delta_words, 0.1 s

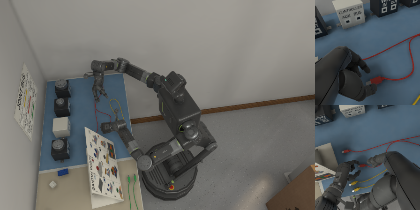R -322 1360 1083, 44 66 -61, -64 71 30, 96, tips 15 -12 123, 24 106 124, 6 106 125, -10 40 66, -21 39 60. L -307 1605 1026, -1 87 49, 100 -4 8, 15, tips 15 -26 125, 15 -68 125, 6 -44 74, -10 -40 66, -22 -39 60. Base. Camera 1652, 3 79 61, 100 -3 0

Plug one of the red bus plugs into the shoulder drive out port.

R right 0t500500500i500499500m500500500r500499499l500500500 L left 1 down 17 away 4 tipaway 0 close 1t500500500i500500499m500500499r500500499l500500500 B500500500
